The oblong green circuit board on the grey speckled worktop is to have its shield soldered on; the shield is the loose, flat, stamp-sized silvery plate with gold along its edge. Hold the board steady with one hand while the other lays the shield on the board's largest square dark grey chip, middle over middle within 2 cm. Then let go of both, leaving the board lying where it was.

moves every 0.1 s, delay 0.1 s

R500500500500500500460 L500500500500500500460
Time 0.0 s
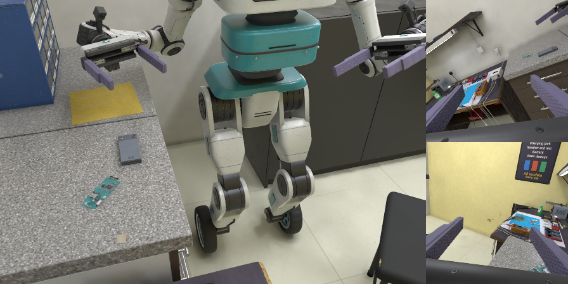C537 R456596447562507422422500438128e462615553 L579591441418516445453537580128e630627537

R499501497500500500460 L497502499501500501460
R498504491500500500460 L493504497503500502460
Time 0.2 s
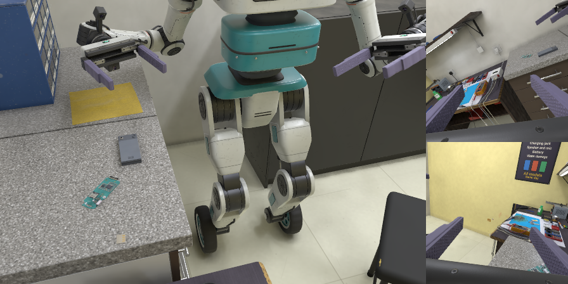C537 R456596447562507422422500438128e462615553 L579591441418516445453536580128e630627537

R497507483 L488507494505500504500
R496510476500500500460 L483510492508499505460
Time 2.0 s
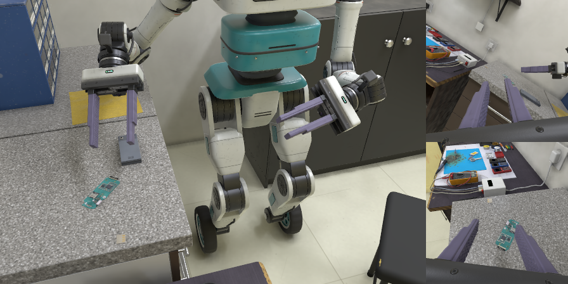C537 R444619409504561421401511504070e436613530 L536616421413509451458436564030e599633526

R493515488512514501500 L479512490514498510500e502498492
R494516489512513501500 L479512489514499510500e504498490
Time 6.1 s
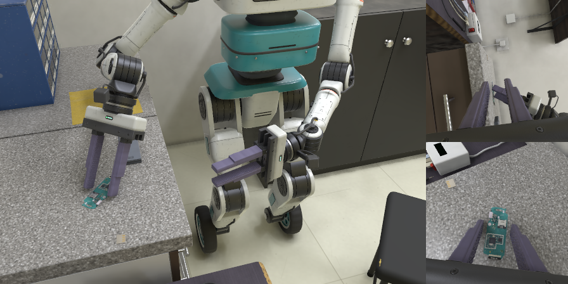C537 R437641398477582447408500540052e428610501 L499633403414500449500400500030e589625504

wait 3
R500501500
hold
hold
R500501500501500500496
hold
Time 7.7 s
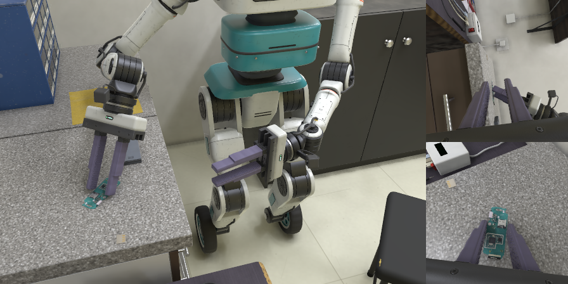C537 R437641398477582447408500540038e428610501 L499633403414500449500400500030e589625504

hold
R500501500501500500496
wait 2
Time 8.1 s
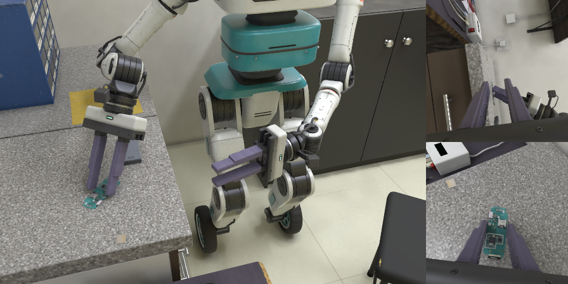C537 R437641398477582447408500540038e428610501 L499633403414500449500400500030e589625504

R500494500
R502487500
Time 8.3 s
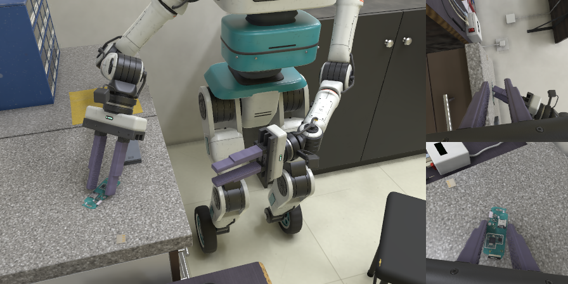C537 R437641398477582447408500540038e427610500 L499633403414500449500400500030e589625504

R508482500499496500500
R515481501499492500500
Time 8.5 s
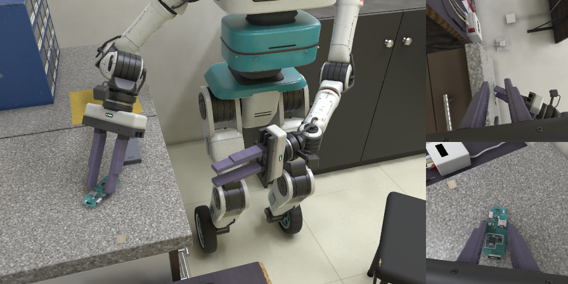C537 R438637398478582447408500539038e426609499 L499633403414500449500400500030e589625504

R523485502500487500500
R529491502500483500500
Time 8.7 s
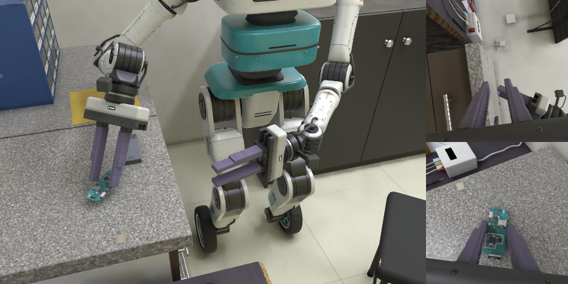C537 R440634399480582446406500534038e426608499 L499633403414500449500400500030e589625504

R530496502500481500500
R530499503500481500500
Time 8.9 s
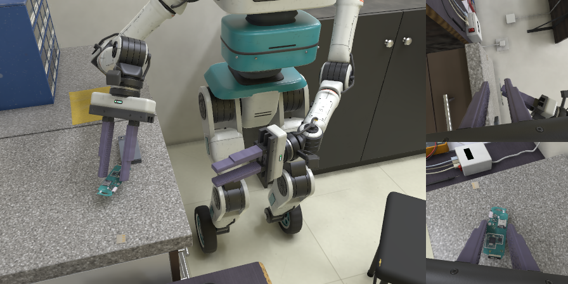C537 R447632399487582444402500522038e425607499 L499633403414500449500400500030e589625504

R529501503500482499500
R528501503500482499500
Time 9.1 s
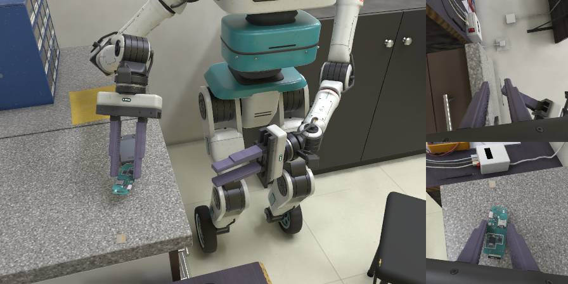C537 R453632400495582443400499507038e424606499 L499633403414500449500400500030e589625504

R528501503500481500500
R528501504500481500500
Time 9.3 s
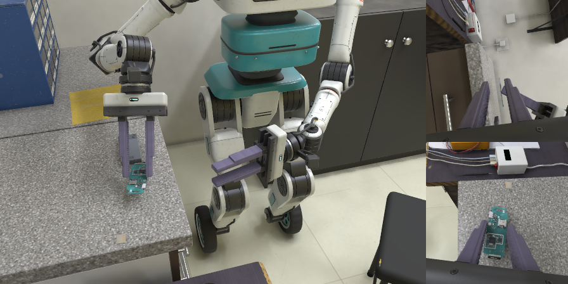C537 R461632401506582443401500490038e423605500 L499633403414500449500400500030e589625504

R529501504500482500500
R529501504500482500500
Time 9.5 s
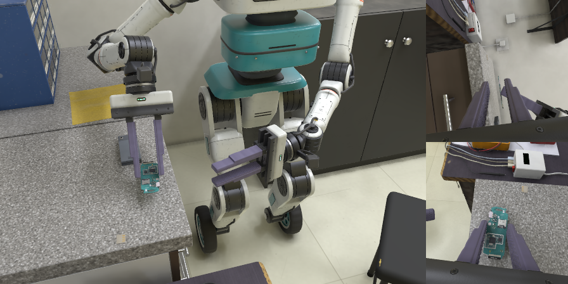C537 R466632401512582444402500479038e422604500 L499633403414500449500400500030e589625504

R527501504500484499500
R523501504501487499500
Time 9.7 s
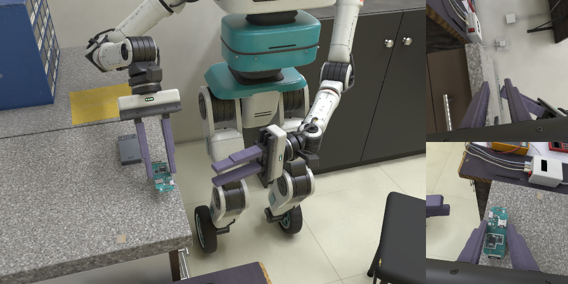C537 R474632402521582446407499463038e422603498 L499633403414500449500400500030e589625504

R514500502500492500500 Le509499495
Le518497490
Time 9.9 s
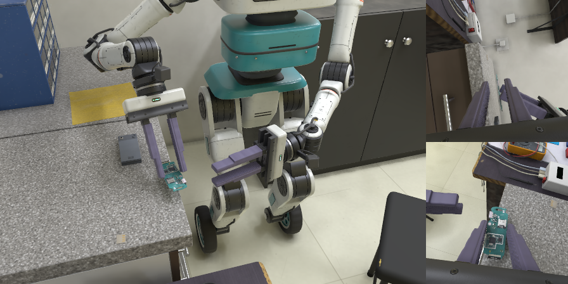C537 R478632403525582449410500456038e421602497 L499633403414500449500400500030e589625504

Le520495488
Le518494488
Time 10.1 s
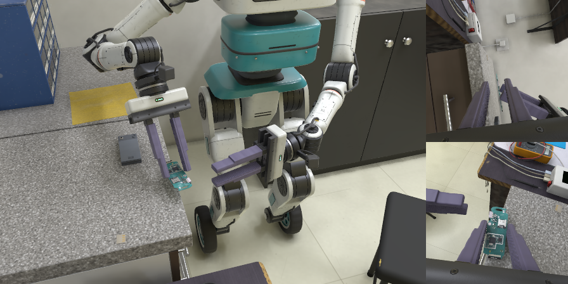C537 R479632403526582449411500454038e421602496 L499633403414500449500400500030e595624501

Le516493488
Le514493489
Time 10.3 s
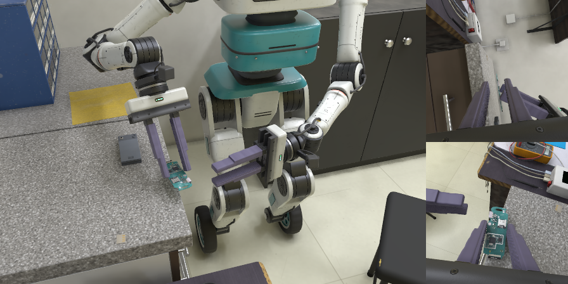C537 R479632403526582449411500454038e421602496 L499633403414500449500400500030e597623499

Le512493489
Le511493490
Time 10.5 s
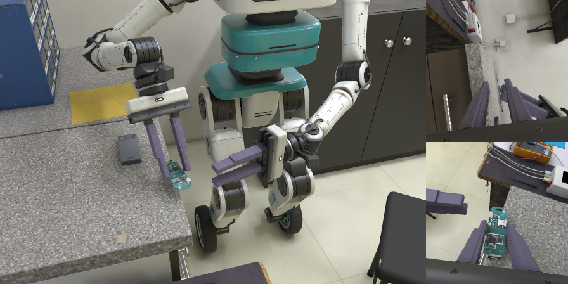C537 R479632403526582449411500454038e421602497 L499634403414500449500400500030e602621496

Le510493490
Le509493491
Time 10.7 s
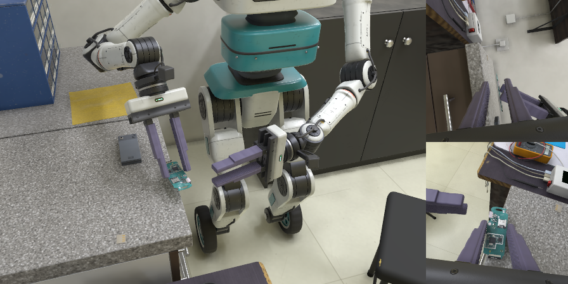C537 R479632403526582449411500454038e421602496 L499634403414500449500400500030e604619494

R503500500500499500500 L499500499e505493492
R510500501500496500500 L495500497e498495494
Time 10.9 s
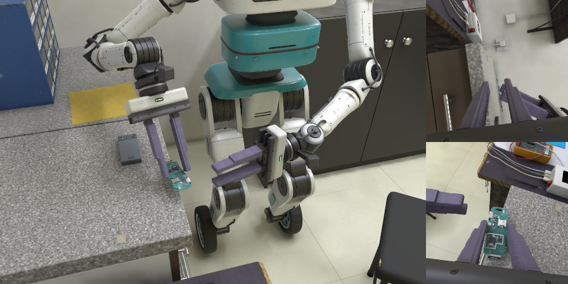C537 R479632403526582449411500454038e421602496 L499634403414500449500400500030e605618493

R514500502500495500500 L490499495
R513500502 L484499492
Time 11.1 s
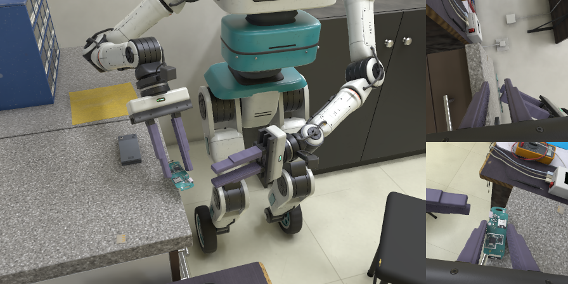C537 R481632404527582450412500452038e421602496 L498634402414500449500400500030e605617491

R509500501500499499500 L482500489
L484500490
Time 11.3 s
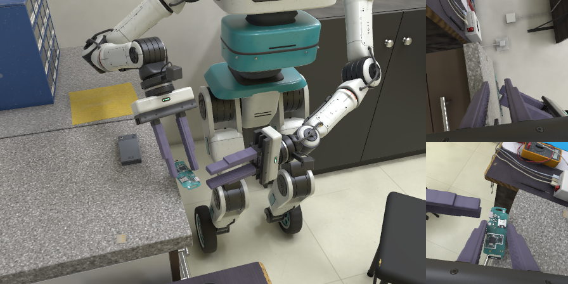C537 R484632404529582450414500450038e422602494 L494633400414500449500400500030e601616490

R501500500 L487500492
L491500495
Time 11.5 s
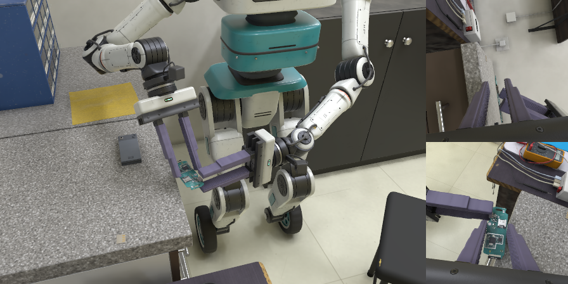C537 R485632404529582450414500449038e422603494 L491633398414500450500400500030e596615488

L495500497
hold
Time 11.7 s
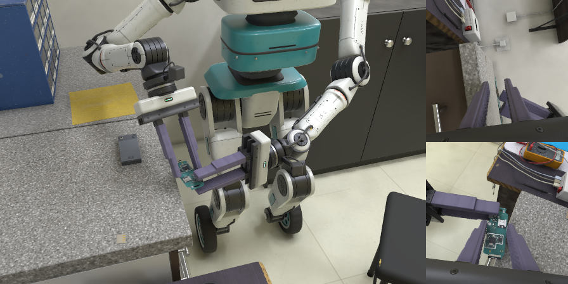C537 R485632404529582450414500449038e422603494 L488633397414500449500400500030e593614487

hold
L500500500500500500470
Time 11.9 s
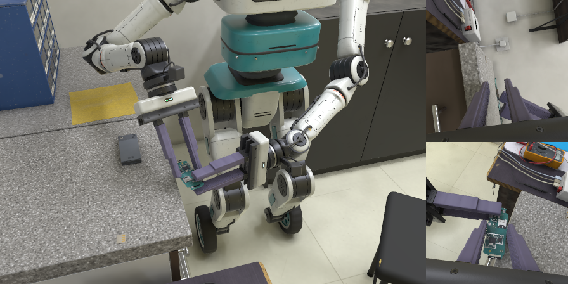C537 R485632404529582450414500449038e422603494 L488633397414500449500400500030e592614487

hold
hold
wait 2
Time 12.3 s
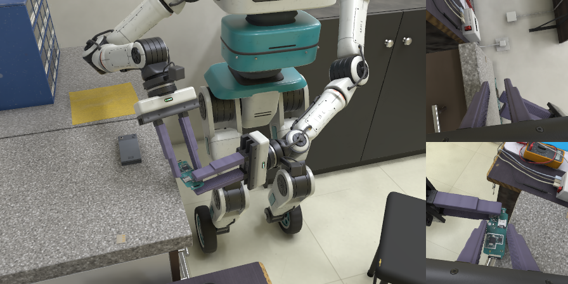C537 R485632404529582450414500449038e422603494 L488633397414500449500400500020e592614487

hold
hold
